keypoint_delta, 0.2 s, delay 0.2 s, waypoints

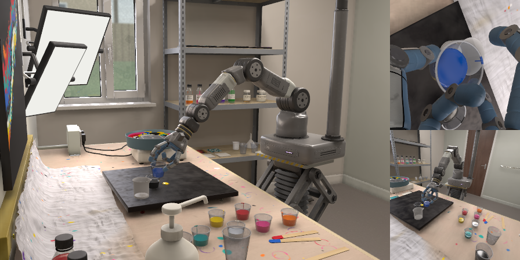R -117 340 1246, -56 75 -35, -68 -16 72, 43, tips 0 -28 123, 50 0 123, 0 29 125, 17 0 79. Camera 487, 0 17 99, 100 0 0

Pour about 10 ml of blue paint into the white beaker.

R449501520485505528499491492t500504499i500500500m500495499r500500501
